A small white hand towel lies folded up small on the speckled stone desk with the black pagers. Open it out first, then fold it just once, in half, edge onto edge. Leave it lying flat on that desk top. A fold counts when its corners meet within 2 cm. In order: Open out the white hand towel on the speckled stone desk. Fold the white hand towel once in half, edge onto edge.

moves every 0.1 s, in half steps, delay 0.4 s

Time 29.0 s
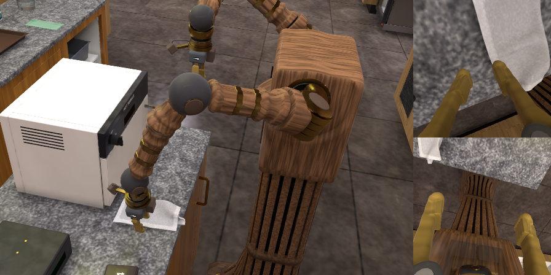C536 R509662540500600500519500598100e542594608 L475739469505597524518476595031e511617452

L515538537470488504500
L512540525480492504500
L509536511488496503496
L506528501
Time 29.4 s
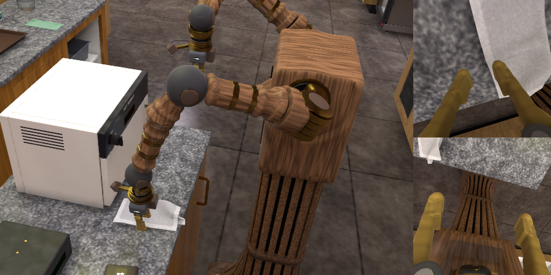C536 R509662540500600500519500598100e542594608 L476742473503599514514486598031e508616463

R504498498 L504516498
hold
L504504498
L504504498500500500490
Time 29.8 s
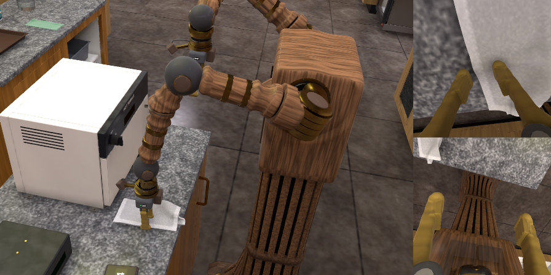C536 R509662540500600500519500598100e542594608 L478748478501600501509499600031e506620479

hold
hold
hold
hold
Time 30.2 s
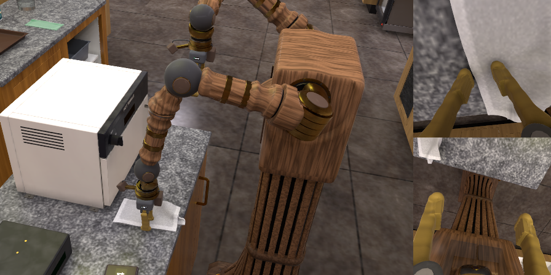C536 R509662540500600500519500598100e542594608 L478750478500600500509500600027e506622480

hold
hold
hold
hold
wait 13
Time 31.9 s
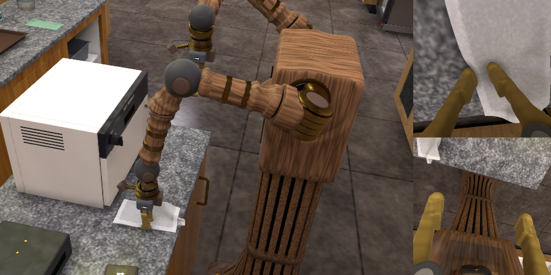C536 R509662540500600500519500598100e542594608 L478750478500600500509500600017e506622480

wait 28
L504502496500500500492
hold
hold
hold
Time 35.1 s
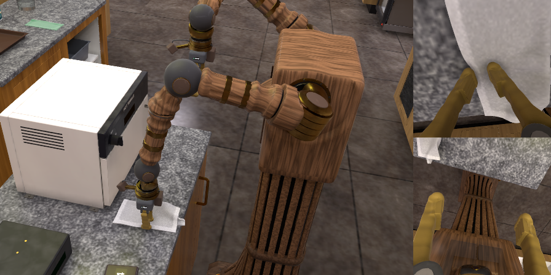C536 R509662540500600500519500598100e542594608 L478750478500600500509500600017e506622480

L504502496498500500495
L504502496498500500495
hold
L504500496
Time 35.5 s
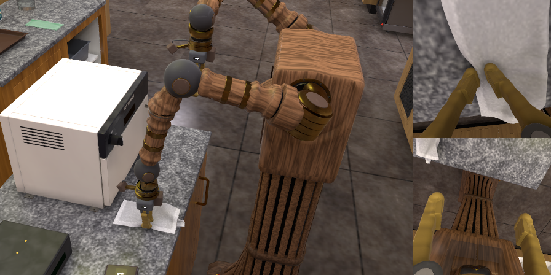C536 R509662540500600500519500598100e542594608 L478750478500600501509499600009e506622480

hold
L504500496500500500490
hold
hold
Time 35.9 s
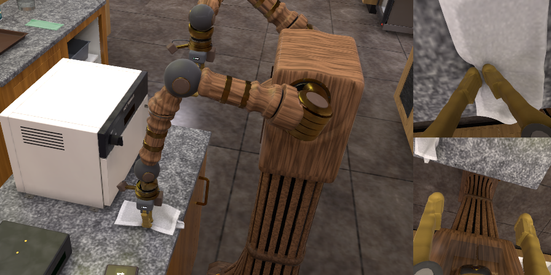C536 R509662540500600500519500598100e542594608 L478750478500600500509500600003e506622480

L504498496
L504492496496500502500
L504482498488500503500
L504468500478500504500
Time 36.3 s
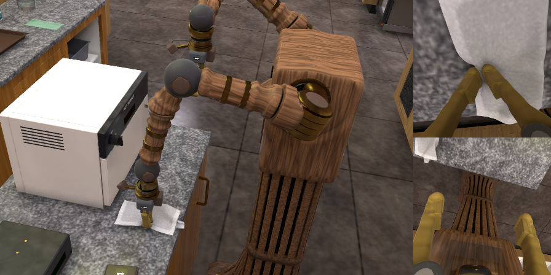C536 R509662540500600500519500598100e542594608 L478750478500600500510500600003e506622480

L504460502474500504500
L504462502474498506500
L504470500480498504500
hold
hold
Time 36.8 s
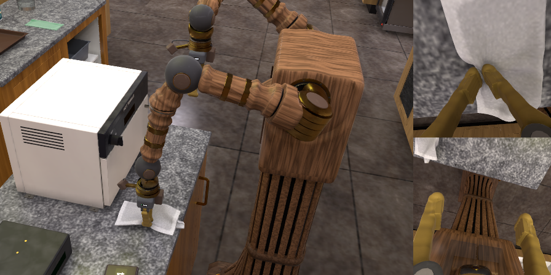C536 R509662540500600500519500598100e542594608 L478748478499600495510505599003e506620485

hold
hold
hold
Le492524499
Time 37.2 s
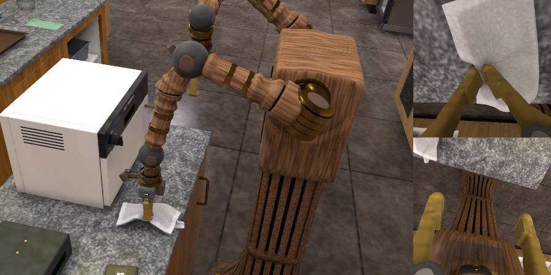C536 R509662540500600500519500598100e542594608 L478743479497599484509516598003e510618498

Le489522485
Le488518477
Le487516469
Le487516467
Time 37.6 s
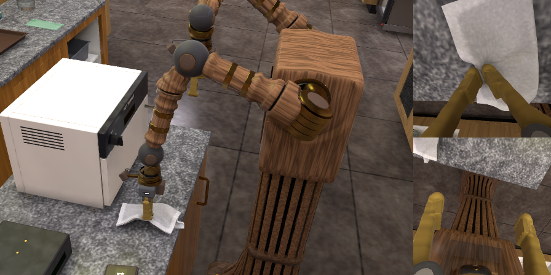C536 R509662540500600500519500598100e542594608 L478743479497599483509517598003e510618498

Le487516463
L502498500e487518461
Le486518457
Le486520453
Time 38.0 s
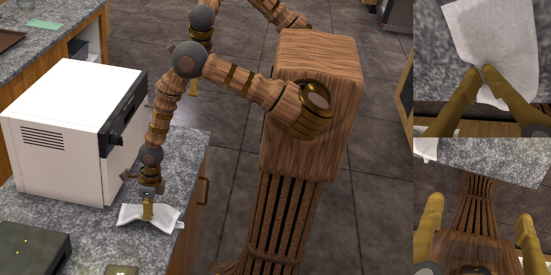C536 R509662540500600500519500598100e542594608 L478743479497599483509517598003e509617495

Le486520447
L504500500e485524439
Le484528431
L506500501e486530423
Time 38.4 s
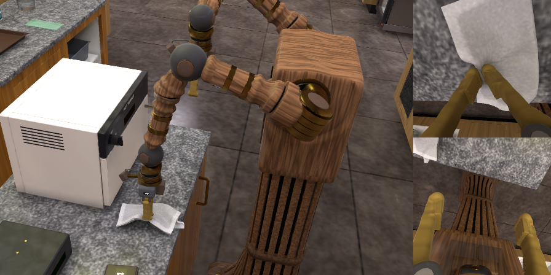C536 R509662540500600500519500598100e542594608 L478743479497599483509517598003e509616490

Le487534415
Le488542405
L504498500e491550392
Le495558388
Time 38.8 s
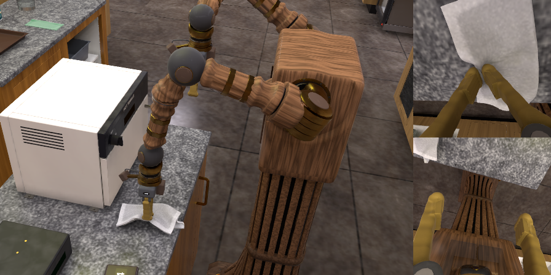C536 R509662540500600500519500598100e542594608 L478743479498599483509517598003e508616484

Le500568384
L502498498e505580387
Le510584397
Le513588411
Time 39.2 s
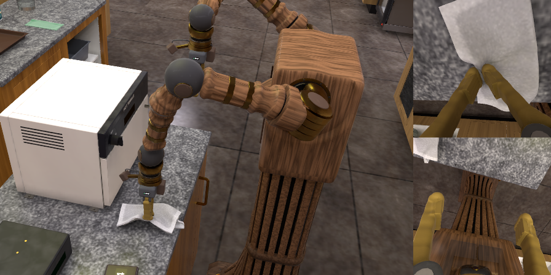C536 R509662540500600500519500598100e542594608 L479743479498599483509517598003e507617472

Le514592427
R507498507 L502496498492500503500e508578457
R511498517 L502494500484500505500e493550507
R517498539 L505492508468500507500
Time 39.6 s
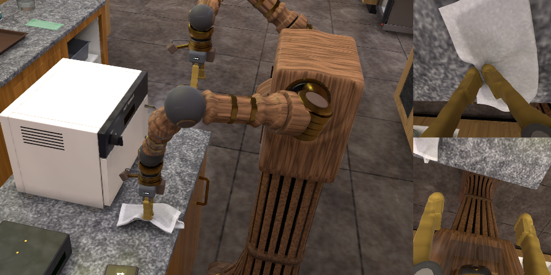C536 R509662540500600500519500598100e542594608 L478743479498599483509517598003e508625453

R525498560 L505490516453500510500
R529498578 L506488526441500511500e454524646
R533498586 L507486534435500513500e459536664
R535498587 L508486548433502514500
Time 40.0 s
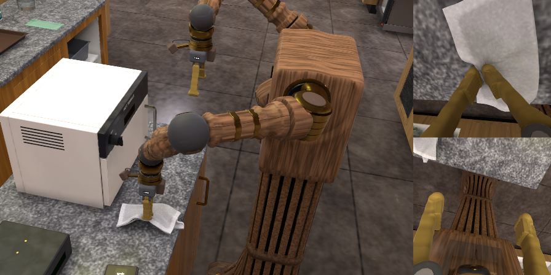C536 R510662542500600500519500598100e543594609 L478743479496598479509521597003e511635442

R535498587 L509486561435502513500
R535500587 L510490575445502511500
R535500587 L511492585458502507500
R530498574 L513496589470504502500e520570623
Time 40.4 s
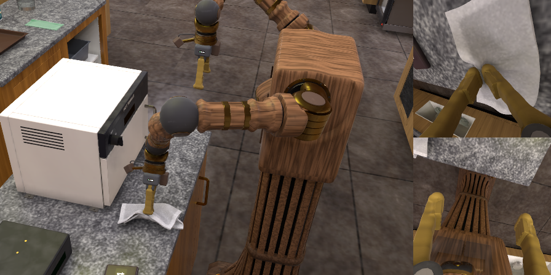C536 R514662554500600500519500598100e547594619 L478742483491587451507550587003e505636458

R525498556 L515500589480506500500
R517498535 L515508587488506497500
L515516585496506494500
R506498505 L515522583501508492500
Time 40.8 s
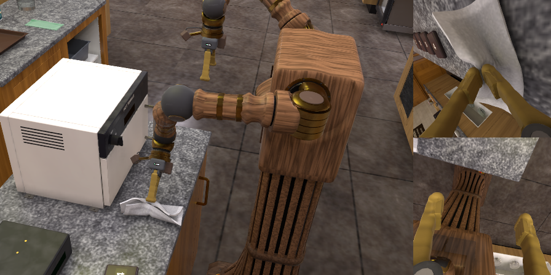C536 R519662568500600500519500598100e553595633 L479740494487568428504573568002e504642484

L517526579507506491500
L518522573507506493500e531560554
L518516569
L517508557504502498500
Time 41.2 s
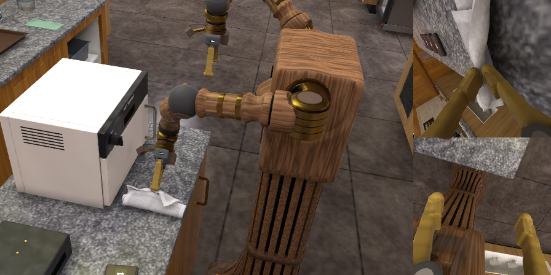C536 R521662574500600500519500598100e558596640 L481742508486563424508577563002e507650499

L514502543
L512500527
hold
hold
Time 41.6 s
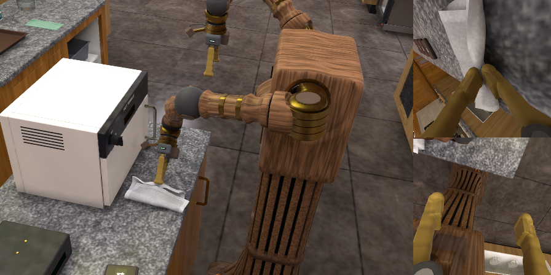C536 R521662574500600500519500598100e558596640 L483745519486566426512575565002e511655507

hold
hold
hold
hold
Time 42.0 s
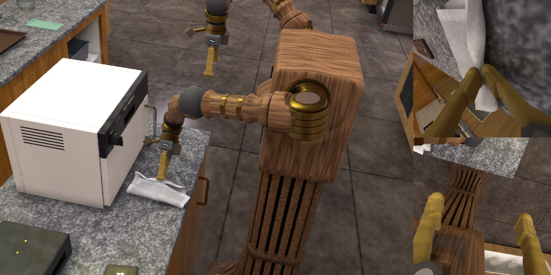C536 R521662574500600500519500598100e558596640 L484746525486567427512574566002e513658511

R506496498 L504498498
R508496497
hold
L504496498
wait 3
L506498496500500500510
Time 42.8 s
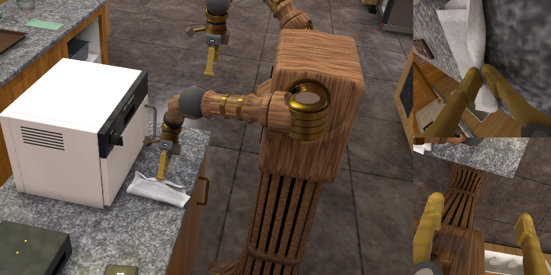C536 R521662574500600500519500598100e558596640 L484746525486567427512574566002e513658512

L506496498500500500505
L506496498500500500513
hold
L506494501500500500521
L507490509506500500500
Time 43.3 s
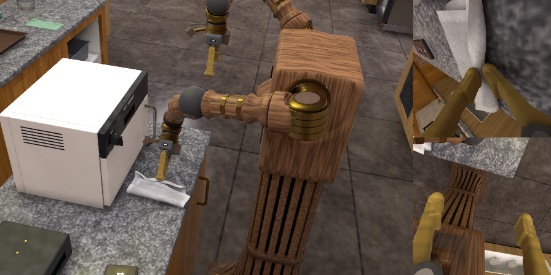C536 R521662574500600500519500598100e558596640 L483746525486567427512574566005e513658512

L510486519512500499500
L511480531522500496500
L511474537534500493500
L511466531545500490500e471456444
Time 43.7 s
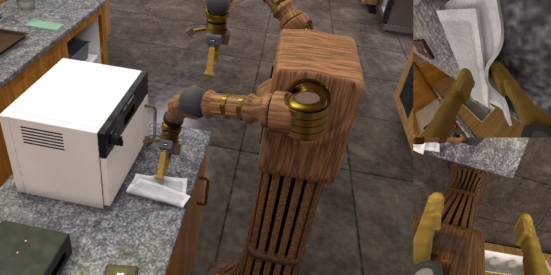C536 R521662574500600500519500598100e558596640 L483746526487567427512574566026e513658512

L510460519557502489504e460444407
L506462501567502486500e456446377
L505466488571504486500e462458351
L504478474573508484500
